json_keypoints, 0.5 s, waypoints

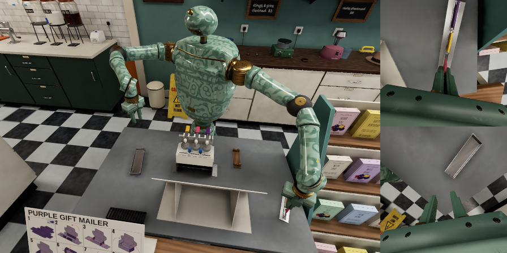R 460 -137 235, -1 0 -100, 100 1 -1, 30. L 337 686 83, 0 0 -100, -12 99 0, 3. Base. Camera 898 569 858, -60 -46 -66, -62 79 1
{"right": {"points": [460.6, -136.8, 355.2, 434.7, -136.8, 235.4, 484.5, -136.5, 235.0]}, "left": {"points": [336.6, 686.5, 203.1, 335.6, 697.7, 83.1, 338.4, 675.1, 83.1]}, "base": [0.0, 0.0, 0.000]}

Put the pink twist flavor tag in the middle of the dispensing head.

{"right": {"points": [460.6, -137.1, 355.2, 434.7, -137.1, 235.4, 484.5, -136.7, 235.0]}, "left": {"points": [348.8, 614.8, 258.5, 354.3, 622.7, 138.4, 343.9, 605.6, 138.5]}}
